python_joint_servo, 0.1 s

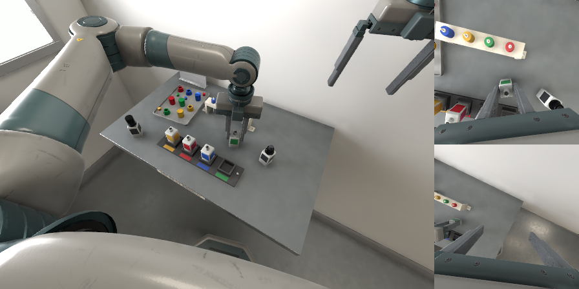R joints 120 42 -103 101 -68 93 -124, 583 -243 268, 0 0 -100, 0 -100 0, 128. L joints 91 24 -95 114 89 -85 94, 514 50 52, 0 0 -100, 9 -100 0, 38. Torso joints 672. Base. Camera 127 17 537, 56 14 -81, 25 -97 0
right.servo_j([2.090, 0.739, -1.803, 1.758, -1.179, 1.625, -2.156])
right.gripper.move(0.128)
left.servo_j([1.585, 0.426, -1.658, 1.989, 1.545, -1.488, 1.649])
left.gripper.move(0.038)
torso.move(0.672)
base.move(0.000, 0.000, 0.000)

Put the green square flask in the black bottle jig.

left.servo_j([1.586, 0.426, -1.658, 1.988, 1.546, -1.489, 1.649])
left.gripper.move(0.000)
